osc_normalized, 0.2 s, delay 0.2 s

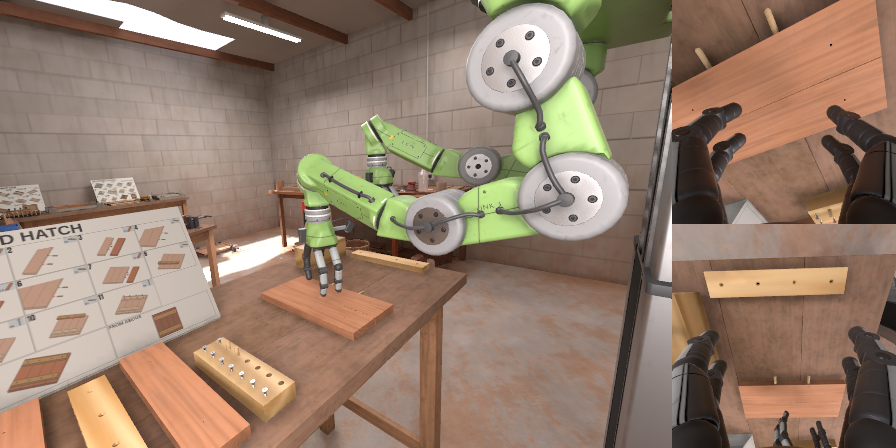R 519 -121 182, 0 0 -100, -100 1 0, 126, tips 18 -74 147, 18 74 147, -18 74 147, -18 -74 147. L 483 182 77, 0 0 -100, -90 44 0, 86, tips 18 51 146, 18 -51 147, -18 -51 147, -18 51 147. Base. Camera -6 672 364, 65 -73 -21, -75 -65 -6

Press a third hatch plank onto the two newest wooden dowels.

[0.000, 0.000, 0.000, 0.000, 0.000, 0.000, -1.00, 0.000, 0.000, 0.000, 0.000, 0.000, 0.000, 0.000, 0.000, 0.000, 0.000, 0.000, 0.000, 0.067, 0.256, 0.006, 0.005, -0.005, -0.229, -0.36, 0.000, 0.000, 0.000, 0.000, 0.000, 0.000, 0.000, 0.000, 0.000, 0.000, 0.000, 0.000, 0.000, 0.000, 0.000]
